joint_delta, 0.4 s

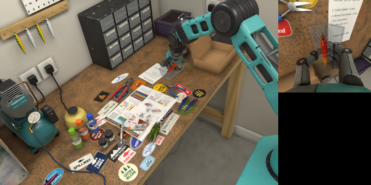R joints 17 44 86 7 26 -15, 623 -222 54, 34 -23 -91, 93 -8 37, 12, tips 0 -15 121, 19 12 123, 0 12 123, -19 11 123. Camera 67 565 744, 55 -52 -65, -76 -63 -14

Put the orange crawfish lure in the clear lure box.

R499520502499478504488t500508497i500496498m500495498r500496498
